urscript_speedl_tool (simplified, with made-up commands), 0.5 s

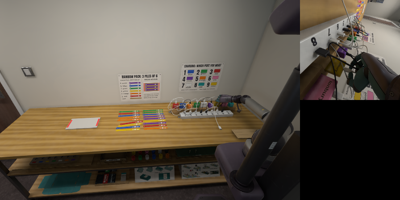R 665 702 1155, -7 43 90, -100 0 -8, 2, tips 13 35 106, 19 58 109, 6 45 63, -10 42 56, -22 42 51. Base. Camera 823, 0 52 85, 100 0 0

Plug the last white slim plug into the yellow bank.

speedl(in_tool([-0.015, 0.001, -0.007, 0.00, 0.00, 0.00]), a=5)
rq_move(255)
set_thumb([0.000, 0.000, 0.000])
set_index([0.000, 0.000, 0.000])
set_middle([0.000, 0.000, 0.000])
set_ring([0.000, 0.000, 0.000])
set_little([0.000, 0.000, 0.000])
set_base([0.000, 0.000, 0.000])
